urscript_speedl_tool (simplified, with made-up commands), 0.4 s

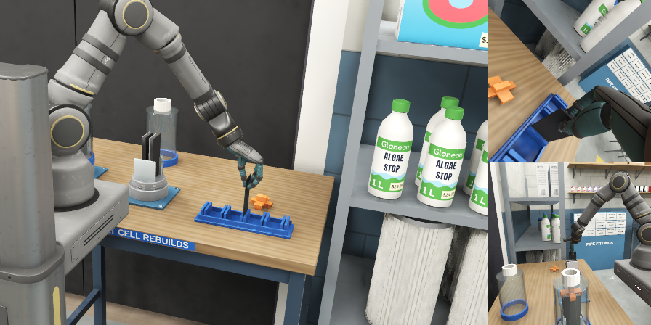R 54 541 1240, 0 100 0, 97 0 -24, 0, tips 13 34 105, 17 44 106, 3 45 105. Base. Camera 657, 3 37 93, 100 -8 0

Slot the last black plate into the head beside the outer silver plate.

speedl(in_tool([0.037, -0.066, -0.154, -0.02, -0.01, 0.00]), a=5)
rq_move(254)
set_thumb([0.000, 0.000, 0.000])
set_index([0.000, 0.000, 0.000])
set_middle([0.000, 0.000, 0.000])
set_base([0.000, 0.000, 0.000])
